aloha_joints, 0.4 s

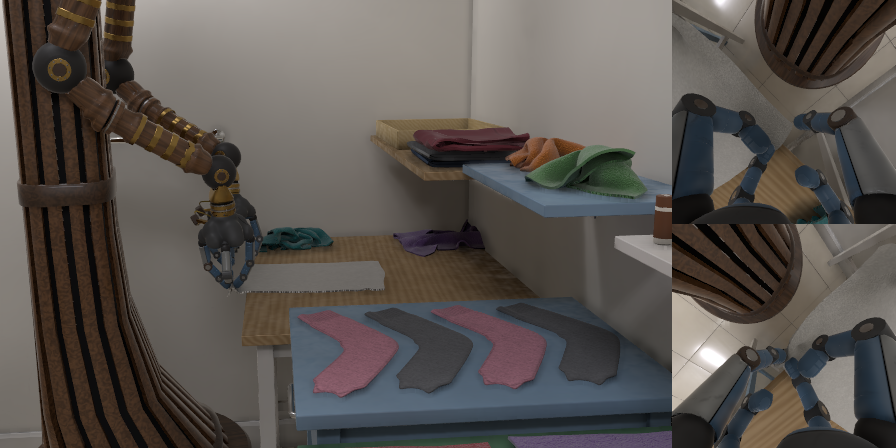R joints 8 -30 -13 88 1 -54 12, 250 -121 766, 7 13 -99, 98 -17 5, 3, tips 0 -10 178, 34 0 132, 2 13 180, -34 0 133. L joints -49 -23 11 85 12 -56 22, 291 105 767, 3 -15 -99, -98 17 -6, 47, tips 0 33 177, 34 0 132, 0 -34 179, -34 0 132. Torso joints 723. Camera 46 -1943 1282, 25 95 -20, 97 -26 -1
[-0.847, -0.394, 0.198, 1.480, 0.205, -0.983, 0.389, 0.24, 0.000, 0.033, 0.177, 0.034, 0.000, 0.132, 0.000, -0.034, 0.179, -0.034, 0.000, 0.132, 0.146, -0.515, -0.233, 1.533, 0.014, -0.946, 0.213, 0.02, 0.000, -0.010, 0.178, 0.034, 0.000, 0.132, 0.002, 0.013, 0.180, -0.034, 0.000, 0.133, 0.723]

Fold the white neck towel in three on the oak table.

[-0.847, -0.395, 0.198, 1.480, 0.205, -0.982, 0.389, 0.24, 0.000, 0.032, 0.177, 0.034, 0.000, 0.132, 0.000, -0.034, 0.178, -0.033, 0.000, 0.133, 0.146, -0.515, -0.233, 1.533, 0.014, -0.947, 0.213, 0.12, 0.000, -0.023, 0.180, 0.034, 0.000, 0.132, 0.000, 0.020, 0.181, -0.034, 0.000, 0.133, 0.723]
